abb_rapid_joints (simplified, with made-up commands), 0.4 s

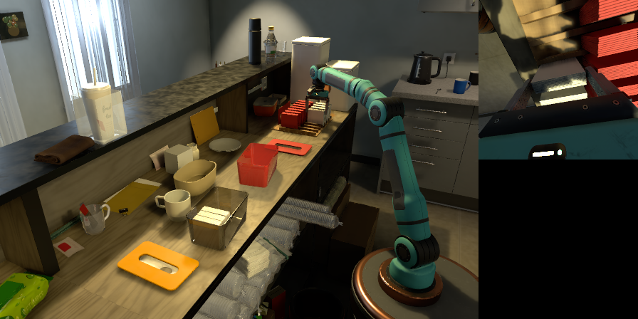R joints 59 25 63 0 92 49, 499 -722 94, 0 0 -100, 95 -30 0, 102. Base. Camera 553 1386 774, 17 -89 -43, -98 -18 -2
MoveAbsJ [58.8,25.2,62.9,0.1,91.8,48.8], v10, fine, tool0;
g_MoveTo 101.7;
Set_base [0.0,0.0,0.0];

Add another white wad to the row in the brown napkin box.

MoveAbsJ [58.8,25.2,62.8,0.1,91.9,48.8], v10, fine, tool0;
g_MoveTo 83.5;
Set_base [0.0,0.1,0.0];
